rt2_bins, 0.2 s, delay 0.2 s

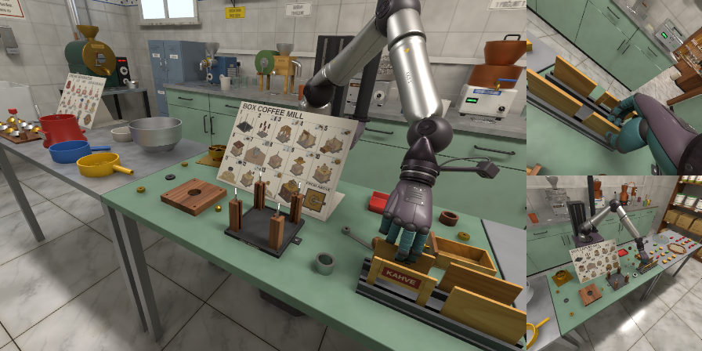R 554 376 83, 0 0 -100, 100 0 0, 16, tips 15 31 124, 24 63 125, 7 62 125, -10 40 66, -22 39 60. Base. Camera 1013 303 419, -78 -43 -45, -50 86 4

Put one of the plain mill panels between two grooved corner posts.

0 128 128 128 128 128 128 243 128 129 128 128 126 128 128 127 128 128 128 128 128 128 128 128 128 128
